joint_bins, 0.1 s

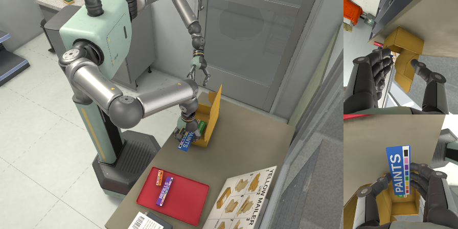R joints 100 39 -113 107 -71 3 -15, 503 -202 955, 0 0 -100, -99 14 0, 39, tips 0 -29 145, 23 28 146, 0 28 146, -23 28 146. L joints 86 71 -120 114 -11 21 -21, 478 154 969, 21 -83 -52, 92 34 -17, 45, tips 0 32 145, 23 -30 146, 0 -30 146, -23 -30 147. Torso joints 800. Base. Camera 645 -867 1934, -20 61 -77, 96 28 -3

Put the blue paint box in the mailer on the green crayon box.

127 114 129 121 129 130 136 49 128 128 128 128 128 128 128 128 128 128 128 128 128 128 128 128 128 128 128 90 128 128 128 128 128 128 128 128 128 128 128 128 128 128 128 128
